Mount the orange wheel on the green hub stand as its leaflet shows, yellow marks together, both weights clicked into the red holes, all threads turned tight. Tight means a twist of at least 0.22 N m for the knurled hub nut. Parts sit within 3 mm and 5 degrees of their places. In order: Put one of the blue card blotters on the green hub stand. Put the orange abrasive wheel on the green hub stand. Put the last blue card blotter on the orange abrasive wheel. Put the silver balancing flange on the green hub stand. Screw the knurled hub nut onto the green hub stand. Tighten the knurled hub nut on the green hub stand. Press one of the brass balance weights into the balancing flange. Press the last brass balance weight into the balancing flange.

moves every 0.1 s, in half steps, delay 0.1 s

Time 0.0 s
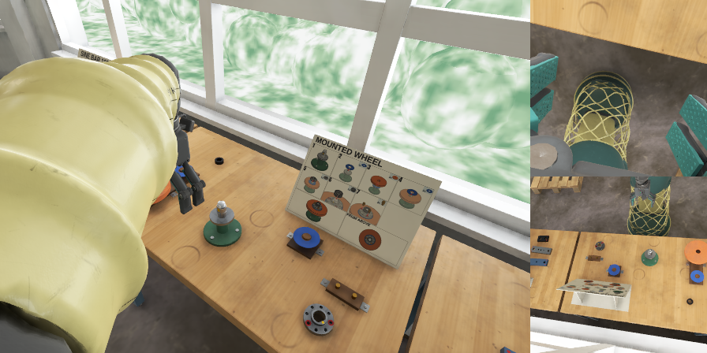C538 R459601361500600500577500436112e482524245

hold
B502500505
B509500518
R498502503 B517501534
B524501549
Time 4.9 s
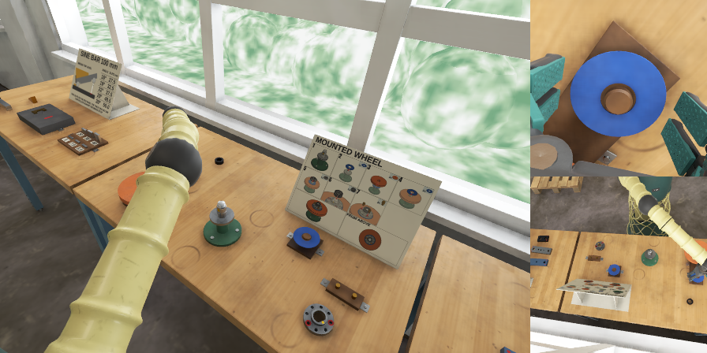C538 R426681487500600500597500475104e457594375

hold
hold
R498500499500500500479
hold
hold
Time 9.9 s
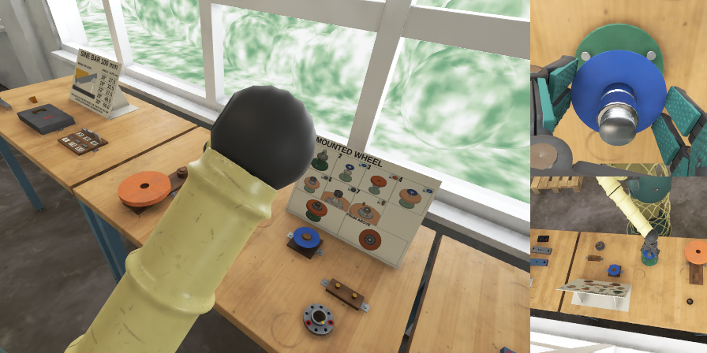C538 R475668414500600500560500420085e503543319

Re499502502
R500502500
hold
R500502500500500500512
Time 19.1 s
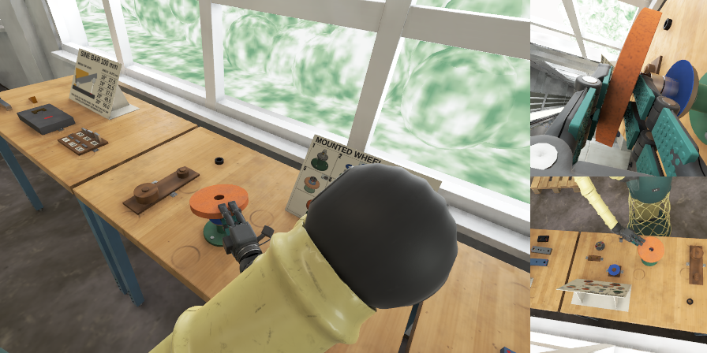C538 R483651398458500591500600500025e526547289

R503492492
hold
hold
hold
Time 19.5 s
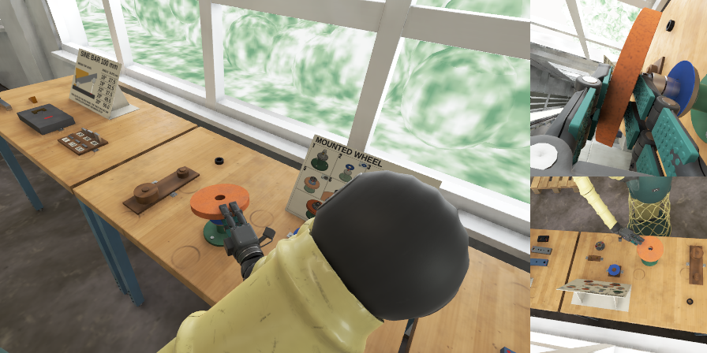C538 R484650396458498591499600502025e527547288

R498496499508500503500
hold
R503496499
R507494497505500503500
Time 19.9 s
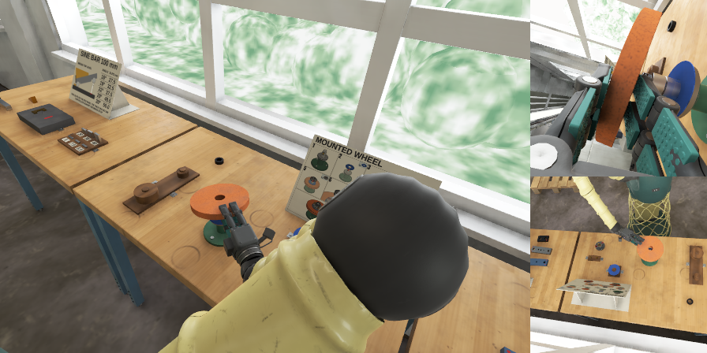C538 R484650396458497591499600503025e528548288

R508494495
hold
hold
hold
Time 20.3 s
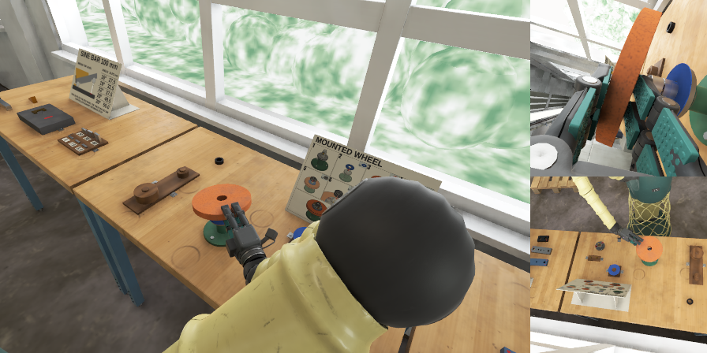C538 R485650396459497591499600503025e528548287

hold
hold
R498494499
R497492498
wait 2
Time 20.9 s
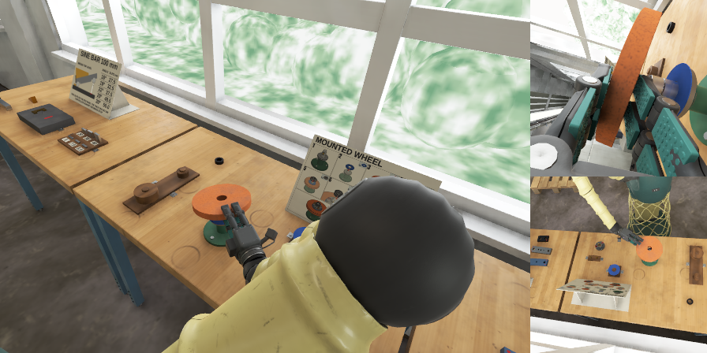C538 R485650396459497591499600503025e528548287

hold
R494494501
R492494502
hold
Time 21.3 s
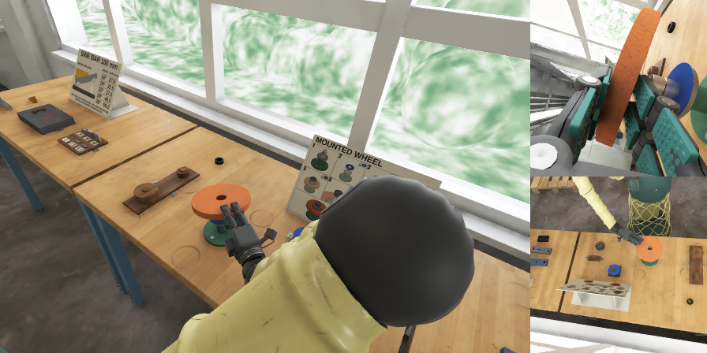C538 R485650396459497591499600503025e528547287

hold
hold
R499496506
R498498511
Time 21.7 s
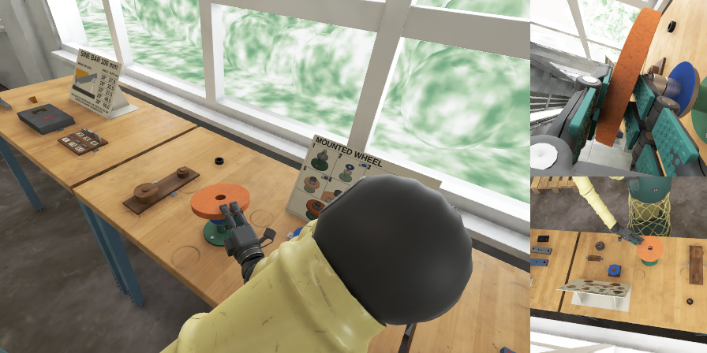C538 R484650396459497591499600503025e528547287

R497506508
R499510502
R498514499
R498514499
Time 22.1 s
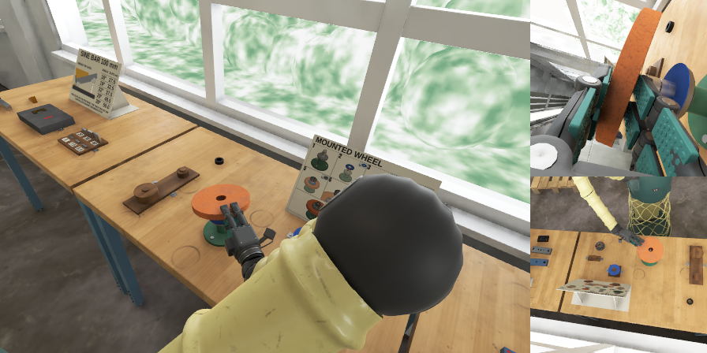C538 R484652398459497591499600503025e529549289

R498516499
R498514499
R499516497
R499514497
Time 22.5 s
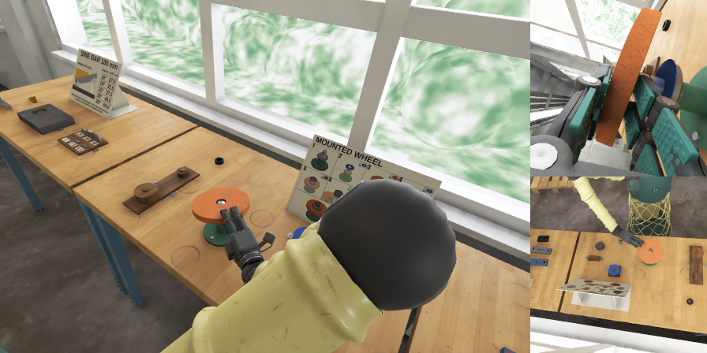C538 R484657398458496591498600503025e531553292

R498514499
R498514499
R497508501
hold
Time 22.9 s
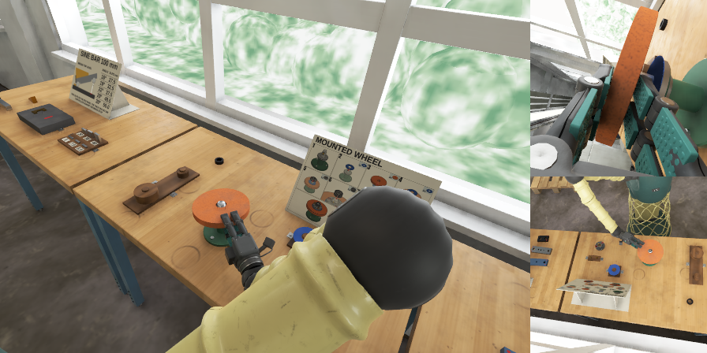C538 R484660397458495591498600504023e533557295

hold
R499504502
R500510500
R498516499
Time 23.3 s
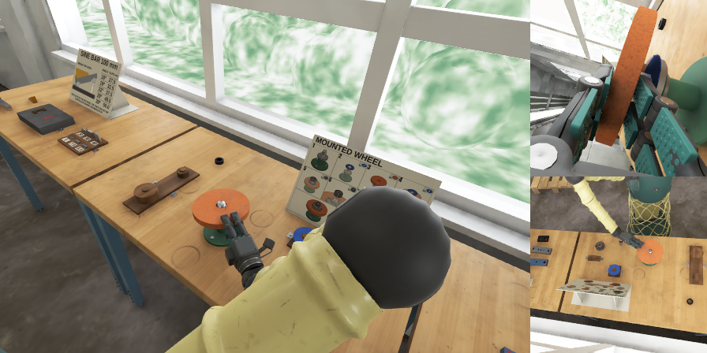C538 R484661397458496591498600504023e533557295

R498516499
R498516499
R498512499
R498514499503500502500
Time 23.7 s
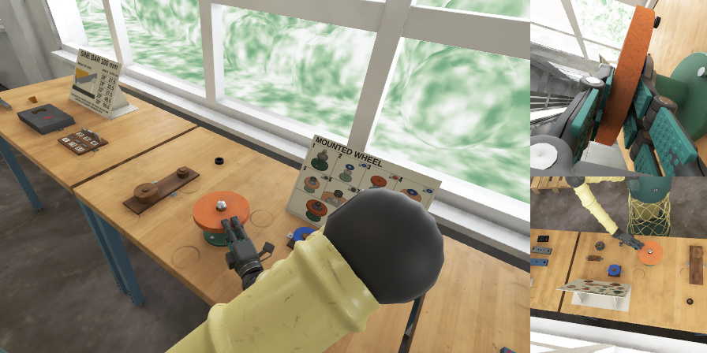C538 R484666397458496591499600503021e534560298

R498514499502500501500
R498508499
hold
hold
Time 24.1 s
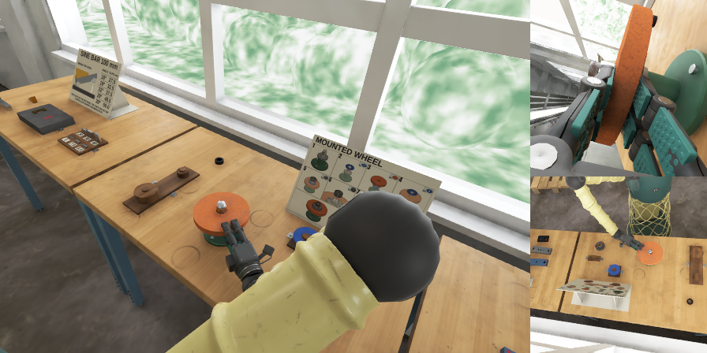C538 R484668397458497591499600503020e535562300

R498502499498500499540
R498502499498500499540
R497502501500500500540
R499502502499500502540
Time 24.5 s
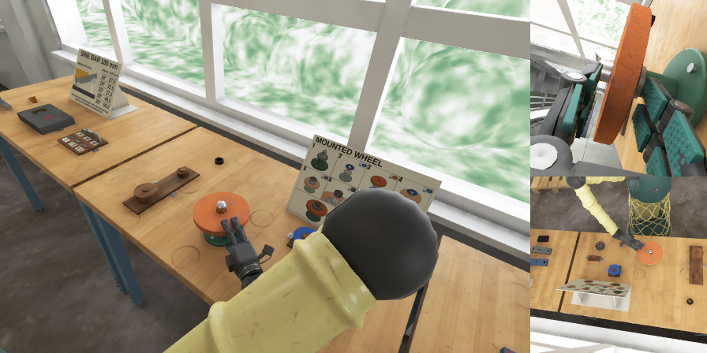C538 R484669397459498591500600502057e534562300

R500500500500500500540
R498498499500500500528
hold
hold
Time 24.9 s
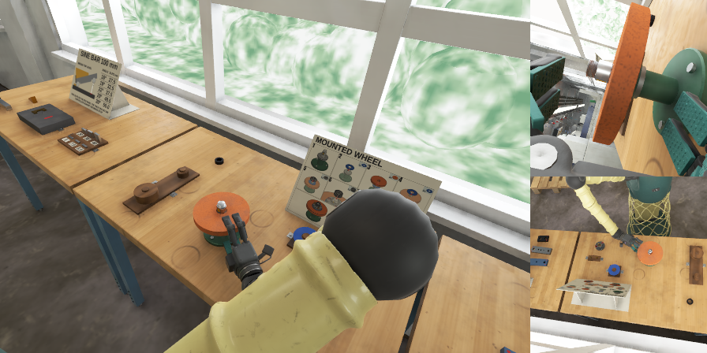C538 R484669397459498591499600502103e534562300

R506500490498504496500
R516498470496510491500e488472481
R529492464490518482500
R543488477480528471500
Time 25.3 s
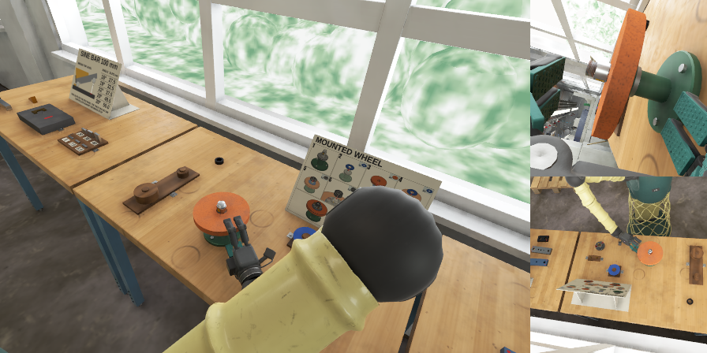C538 R487669393463502593504600499103e533559298

R551486494470532465500
R555490506463532461500e387392503
R556494512459530460500e401410492
R560498514453528461500e407424487
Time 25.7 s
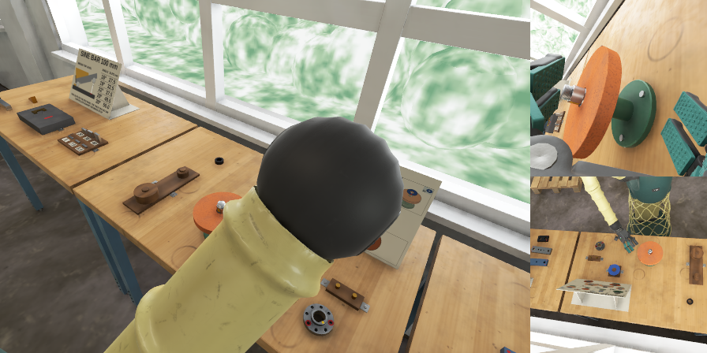C538 R498667392489530595527593474103e516540295

R560500514447522467500e387428507
R557498514443516471500e359430537
R555498518440510475500e367448547
R558500517437506480500e410472538
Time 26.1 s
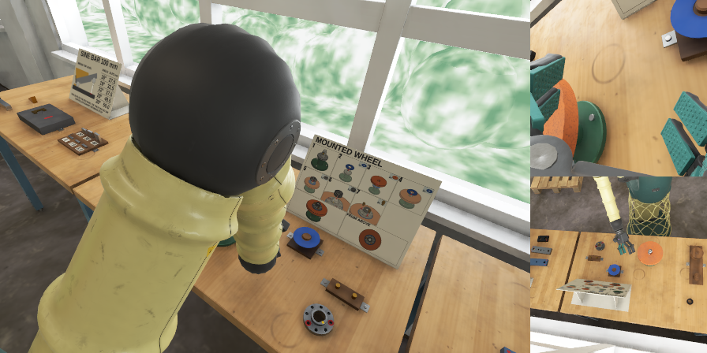C538 R511667395511564576541567438103e494525296

R563502516437498487500
R565500517439490492500
R562502518443482497500e572538502
R563502520444474503500e596556506
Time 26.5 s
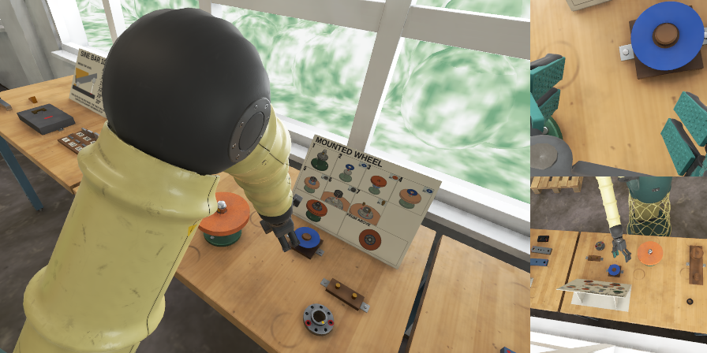C538 R524667398516590542549530418103e489524300

R566504523448466508500
R572504521454460509500
R567504518463460510500
R549502516476468508500
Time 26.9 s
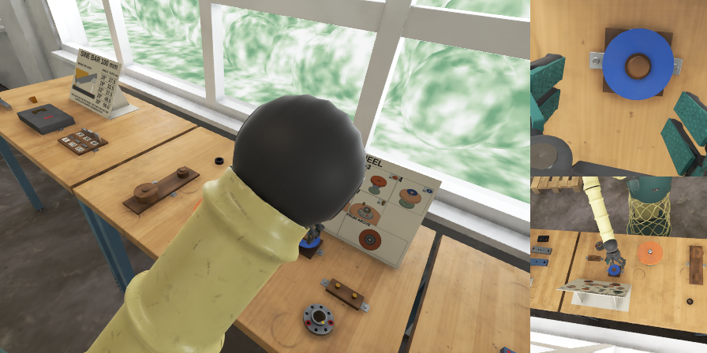C538 R539668403504600509569504428103e510538302

R529500511487480506500
R514500504494490501500
hold
hold
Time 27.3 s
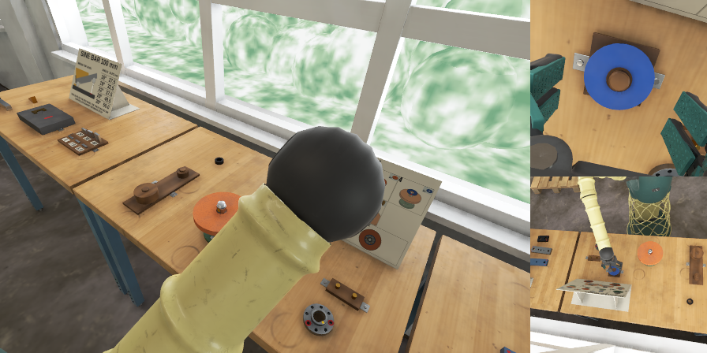C538 R545668404500600500578500438103e518547306

R497498501
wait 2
R499500502
R498500503
hold
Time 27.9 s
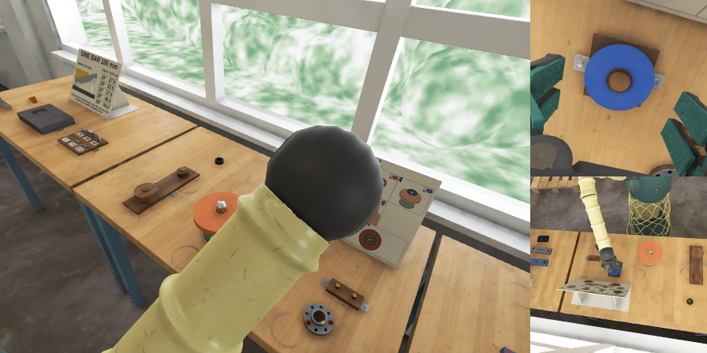C538 R545668405500600500578500438103e518547306

hold
hold
R499514497
R500530496
R501540498
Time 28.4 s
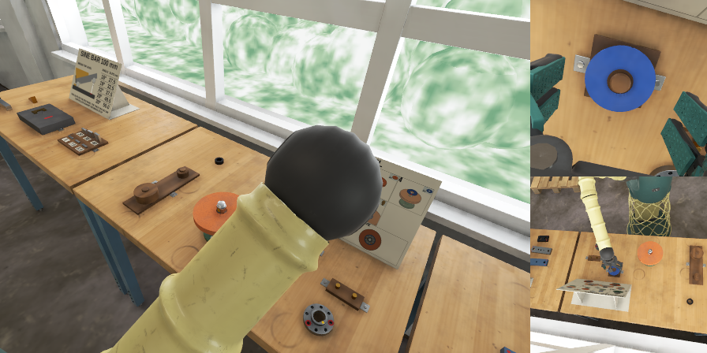C538 R545669405500600500578500438103e518548307

R500540500
R498536499
R498528499
R498516499
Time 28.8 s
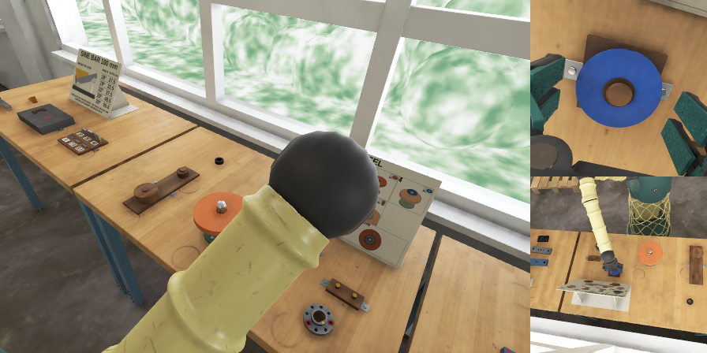C538 R545678404500600500578500438103e519551310

hold
hold
hold
R500500500
Re507504497
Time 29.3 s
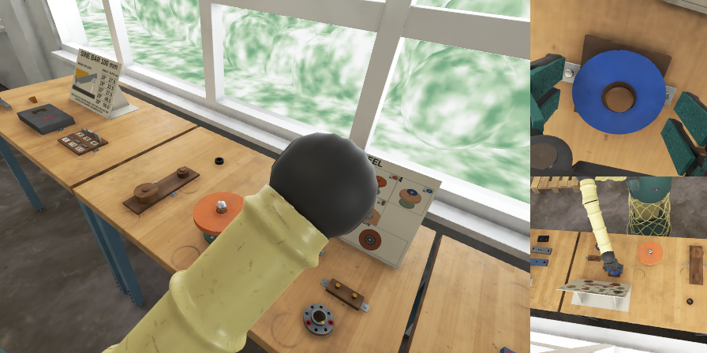C538 R545680404500600500578500438103e519552311

R501500498
R501500498
hold
hold
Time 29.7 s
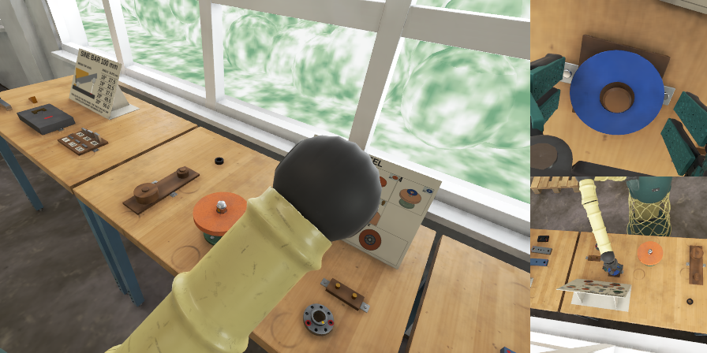C538 R545680404500600500578500438103e520552310

R499498502500500500479
hold
R498500499
R498500499
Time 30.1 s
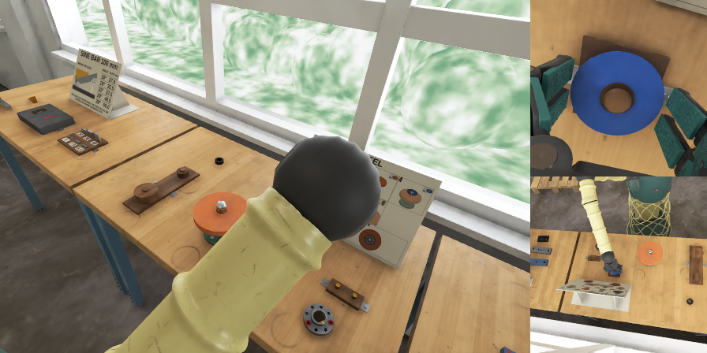C538 R545680404500600500578500438086e520552310

hold
hold
R497488501
R492470502
R475452503
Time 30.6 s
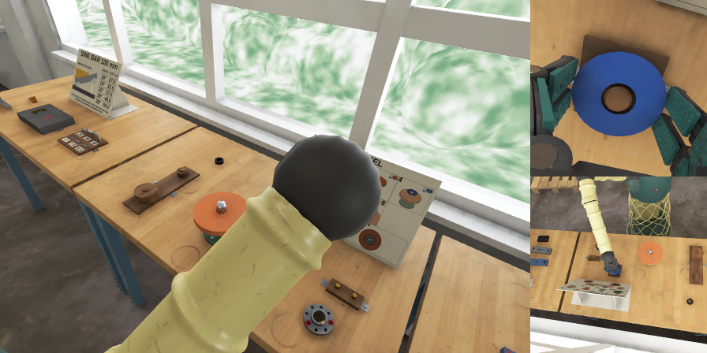C538 R545679404500600500578500438086e520552310

R451442507
R430440510
R419442513e457460494
R412446513e455462496
